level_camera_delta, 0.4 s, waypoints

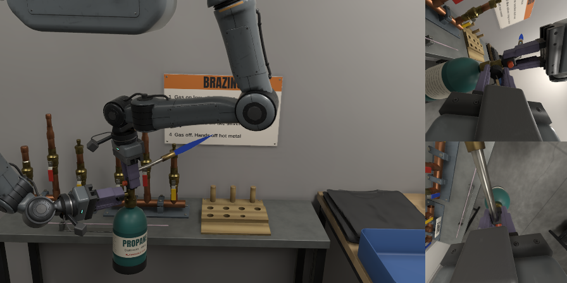R -215 476 1053, 10 99 7, 58 0 -82, 24. L -252 511 1026, 81 5 58, 33 -86 -38, 28. Base. Camera 1472, 1 32 95, 100 -3 0

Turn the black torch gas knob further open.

R500497500500500501476 L500500500497500497522 B500500500
